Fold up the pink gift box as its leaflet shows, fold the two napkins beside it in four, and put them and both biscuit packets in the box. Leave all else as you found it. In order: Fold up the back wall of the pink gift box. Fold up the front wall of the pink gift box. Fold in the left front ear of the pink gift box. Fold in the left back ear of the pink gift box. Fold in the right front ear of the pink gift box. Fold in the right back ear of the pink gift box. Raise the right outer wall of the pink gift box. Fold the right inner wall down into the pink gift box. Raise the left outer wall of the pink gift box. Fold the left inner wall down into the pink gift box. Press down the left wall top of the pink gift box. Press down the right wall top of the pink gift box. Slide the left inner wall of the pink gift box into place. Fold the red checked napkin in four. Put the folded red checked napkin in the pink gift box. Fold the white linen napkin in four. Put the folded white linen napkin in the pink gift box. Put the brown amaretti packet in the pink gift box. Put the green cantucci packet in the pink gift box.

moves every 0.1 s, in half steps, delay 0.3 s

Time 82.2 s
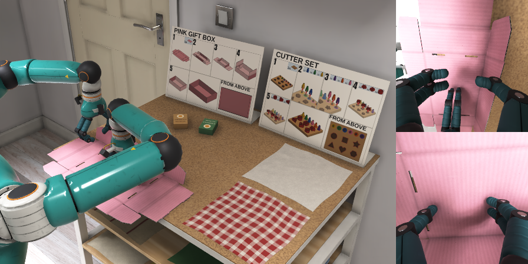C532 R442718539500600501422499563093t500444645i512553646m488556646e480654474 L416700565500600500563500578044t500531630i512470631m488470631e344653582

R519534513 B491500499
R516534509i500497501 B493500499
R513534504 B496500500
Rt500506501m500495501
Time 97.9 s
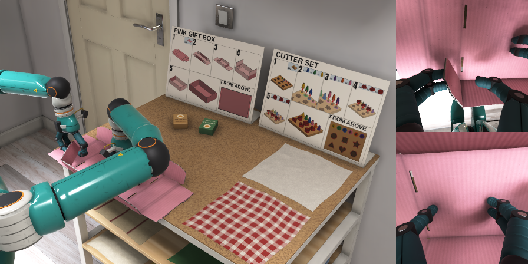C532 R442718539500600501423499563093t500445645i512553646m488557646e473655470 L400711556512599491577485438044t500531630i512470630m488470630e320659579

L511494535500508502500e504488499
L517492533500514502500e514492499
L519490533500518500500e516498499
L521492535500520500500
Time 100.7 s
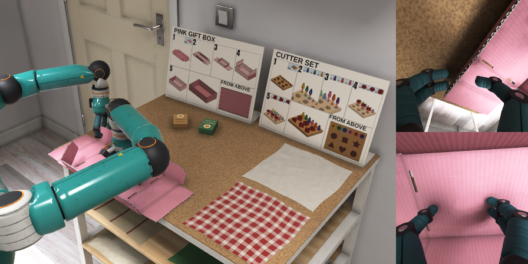C532 R442718539500600501423499563093t500445645i512553646m488557646e473655470 L415714591499599486488486402044t500531630i512470630m488470630e346662574

hold
L497500495498496502500
L489496488498490502500
L489494486500486500500
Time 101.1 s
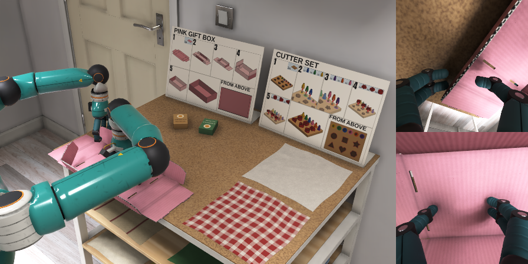C532 R442718539500600501423499563093t500445645i512553646m488557646e473655470 L415717590499599486488486402044t500531630i512470630m488470630e345664574

L491496487500486500500
L493496487498484500500
L495496483498480500500
L496494478500478500500
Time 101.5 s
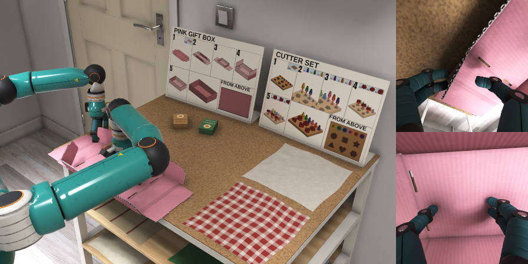C532 R442718539500600501423499563093t500445645i512553646m488557646e473655470 L412715587499599486495486401044t500531630i512470630m488470630e342663575

L495494475500476500500
L500494471498474500500m500501500
L506492468498470500500
L510492467500468502500
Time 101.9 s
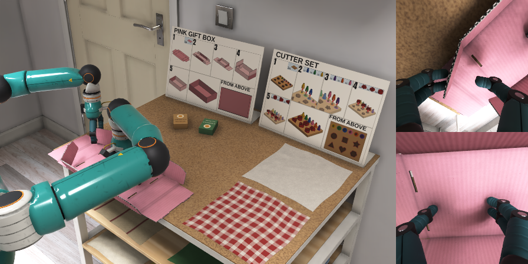C532 R442718539500600501423499563093t500445645i512553646m488557646e473655470 L411714582502599486510485402044t500531630i512470630m488469631e337663577

L514494469500468502500e502488500
L519496472500468500500
L524498475500468500500
L526498476498468500500
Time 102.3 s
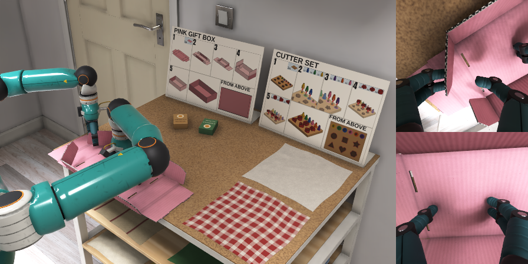C532 R442718539500600501423499563093t500445645i512553646m488557646e473655470 L412711575505599486532486406044t500531630i512470630m488470631e335662577

L528500478498470500500
L527500484500474500500
L528502488500476500500
L527502491500476500500
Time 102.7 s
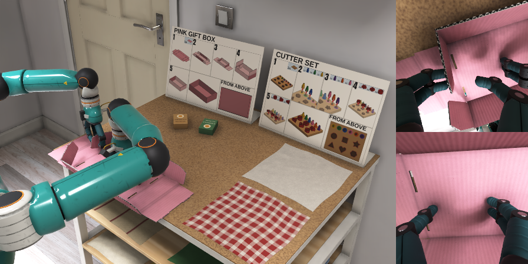C532 R442718539500600501423499563093t500445645i512553646m488557646e473655470 L416710569508599487554485417044t500531630i512470631m488470631e337660577

L525504493500480500500
L524504495500484500500
L520504498500486500500
L518504500500486500500
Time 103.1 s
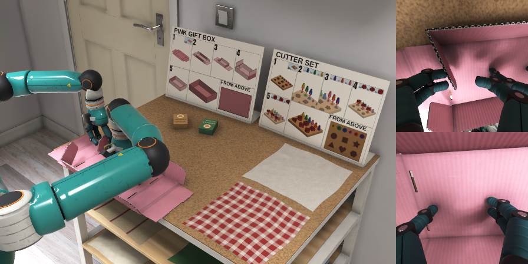C532 R442718539500600501423499563093t500445645i512553646m488557646e473655470 L422710566510599489568485428044t500531630i512470631m488470631e341660576

L516506501500488500500
hold
Li500501500
L505502503
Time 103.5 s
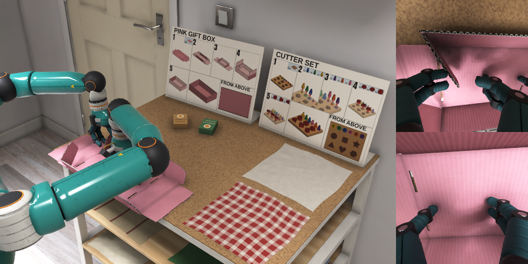C532 R442718539500600501423499563093t500445645i512553646m488557646e473655470 L425710565512599490576485436044t500531630i512470631m488470631e344660575

hold
hold
hold
L493502505
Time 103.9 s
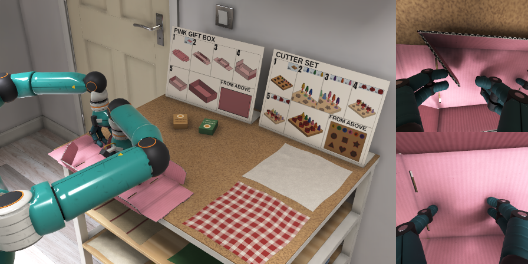C532 R442718539500600501423499563093t500445645i512553646m488557646e473655470 L426711565512599491577485437044t500531630i512470631m488470631e345660574

L485502509i500502500
L479502516
L476502521i500501500
L473504528
L476506531
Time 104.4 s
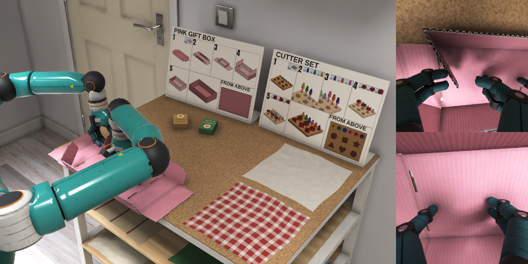C532 R442718539500600501423499563093t500445645i512553646m488557646e473655470 L424710566512599491577485437044t500531630i512470631m488470631e343660575

L478506535i500499500
L483506536
L493506524
L500504510
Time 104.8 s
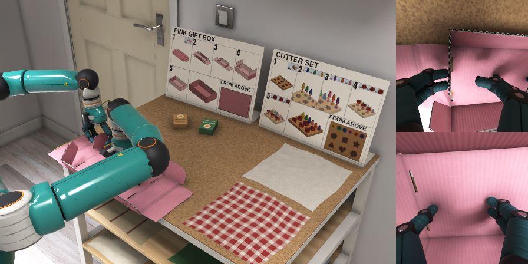C532 R442718539500600501423499563093t500445645i512553646m488557646e473655470 L418711571512599491576485437043t500531630i512471631m488470631e337660577

hold
hold
R505522497t500509501i500493501m500493501 L497496505
R505506497t500513501i500490501m500489501 L491490506
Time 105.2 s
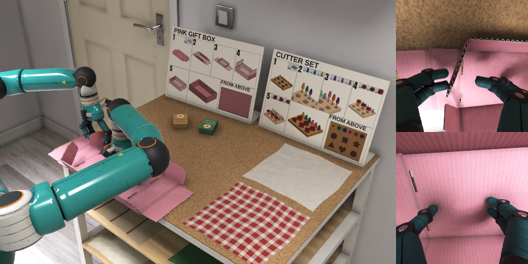C532 R442718539500600501423499563093t500445645i512553646m488557646e473655470 L416711575512599491576485437044t500531630i512470631m488470631e334661577

R506488499t500519500i500485501m500485501 L487484507
R502472500t500520499i500484501m500483501 L486482501t500501500m500499500
R500460500500504500500t500515498i500487499m500487499 L487478496
R499460496502508500500t500488501i500505500m500502500 L488478492t500502500i500499500
R502460489502516502500t500485501 L489474486t500501500m500499500
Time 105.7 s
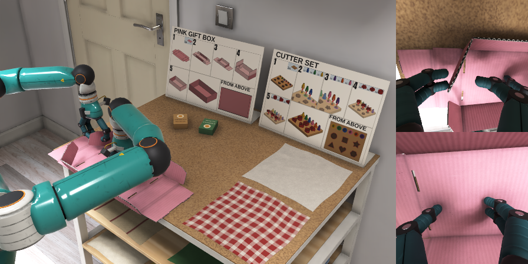C532 R443717539500600500423500564074t500457646i512545647m488549647e473654470 L414709576512599491576485437044t500531630i512470631m488470631e332659578

R502458481502522502500t500490500i500507500m500504500 L488468480t500502501i500497501m500498501
R503458473504526501500t500502499i500499499m500498499 L487466474
R503464465504528501500t500503497i500497495m500497496e516472460 L488470470t500503502i500496503m500497503
R506476460502532502500t500503500i500498500m500498500 L494480471501500504500m500497503e502482498
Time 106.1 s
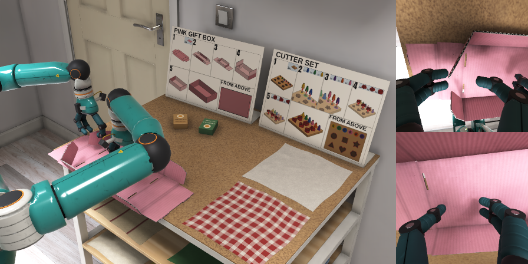C532 R443708537500600501427499568068t500457646i512542647m488543647e474650468 L411704574512599491576485437046t500532630i512470631m488469631e330657578

R506488458503532504500t500510498i500493499m500493499 L504492471504498507500t500503503i500496505m500496505
R508496458505532503500t500503494i500497494m500497493 L524502465508500509500t500503505i500497505m500497505
R509502453505534503500m500498493 L536510458508500511500t500503504m500497504
R509502453504534501500t500498493i500500493m500500493 L541510459509500513500t500505506i500497505m500496505
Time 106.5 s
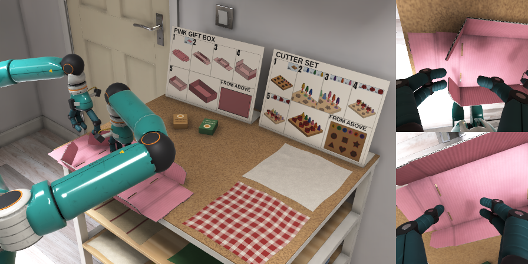C532 R444701530500600504444496582066t500458644i512541644m488541645e477645460 L409697568511599491577486437052t500535631i512466633m488466633e329653578

R509504455504532501500t500500495i500498494m500498494 L538512466508500511500t500502503i500498503m500498503
R507504456505530503500t500501496 L528516476507500507500t500503505i500497504m500498504
R507506456503530504500t500502497i500497495m500497495 L517522484t500502503i500498503m500498503
R510506457502528502500t500502498 L510528490t500501502
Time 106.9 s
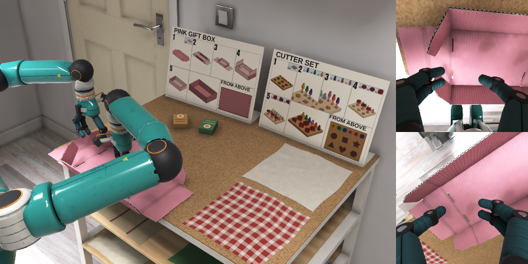C532 R446700521500600508466492594058t500462638i512536638m488537638e482643450 L415698560503600497578496437060t500539637i512462639m488461639e340652575

R510508459502526502500t500503497i500498497m500498497 L507532495t500502502i500499502m500499502
R509508464502522502500t500504498i500499500m500499500 L507534495t500501501
R507508466502520502500t500504501i500496499m500496499 L505534495t500501501
R506508470502518502500t500499500i500499499m500499499 L504534497i500500501m500500501
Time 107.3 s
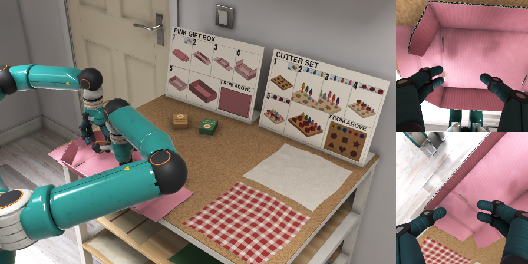C532 R448701511500599512488488599051t500464633i512533632m488533632e484643439 L420703556500600500578500437067t500542642i512458643m488458643e347653573

R507508472502516502500t500499500i500500499m500500499 L502530498t500500501
R507510474502514500500t500504496i500496499m500496499 L500528498
R505508476500512500500t500500499i500499500m500499500 L500526500
R504504487500508502500t500503499i500496499m500496499 L500516500
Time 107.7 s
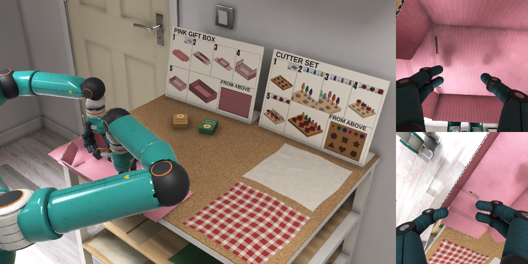C532 R450703504501599514504486599045t500468632i512530631m488530631e486643430 L421710555500600500578500437069t500544643i512457644m488458645e348657573

R499502496t500499500i500502500m500501500 L500506500
R500502500500500500500
hold
R500500500
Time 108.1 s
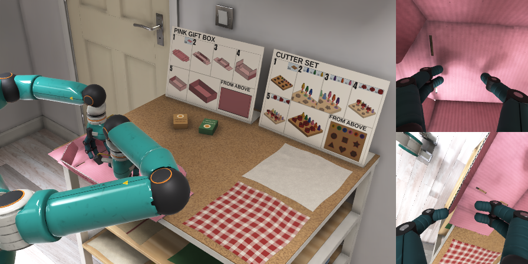C532 R451704499502599515513485598043t500469630i512528630m488528630e486644425 L421715555500600500578500437070t500544644i512457645m488457645e348660573

hold
L500498498
L498498498
hold
hold
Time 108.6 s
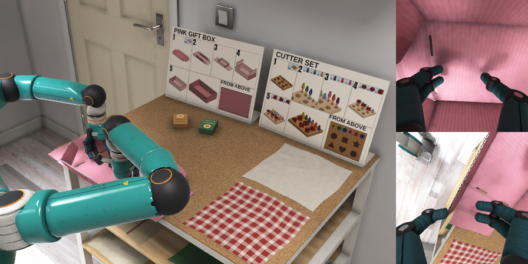C532 R451704499502599515513485598044t500468630i512530630m488529630e486644425 L421715555500600500578500437070t500544644i512457645m488457645e348660573

hold
L500504500
L500514500
L500522500
L500524500
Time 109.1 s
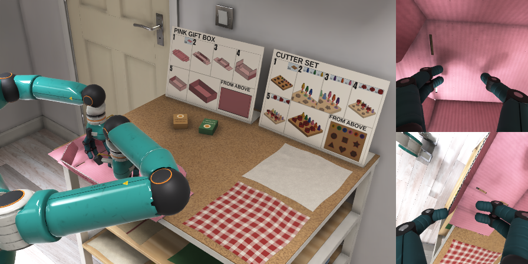C532 R451704499502599515513485598044t500468630i512530630m488529630e486644425 L421715555500600500578500437070t500544644i512457645m488457645e348660573

L500522500
L500526500
L500528500i500500501m500500501
L500528500t500501500
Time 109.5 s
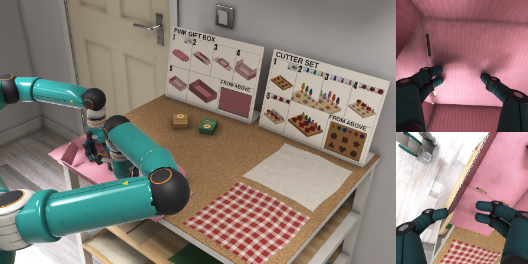C532 R451704499502599515513485598044t500468630i512530630m488529630e486644425 L421718555500600500578500437070t500544644i512457645m488457645e348661573

hold
Lt500502501
hold
L498526500
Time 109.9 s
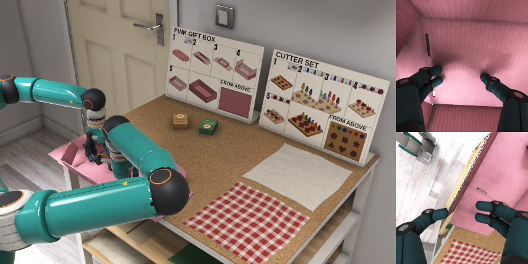C532 R451704499502599515513485598044t500468630i512530630m488529630e486644425 L421718555500600501578500437070t500543643i512456645m488456645e348661573

Lt500503501
Lt500503501m500502501
Li500501502m500502502
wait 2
R503510504 Lt500503501i500501501
R503520504
R501530504 Lt500504501
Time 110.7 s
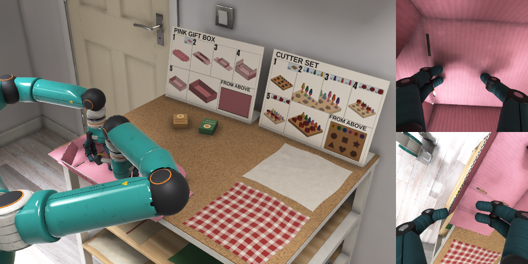C532 R451704499502599515513485598044t500468630i512530630m488529630e486644425 L421718555500600501578501437070t500543644i512457646m488457645e348661573

R503536504
R503538505 L500528500
R505536507500498500500
R508528509e501508506
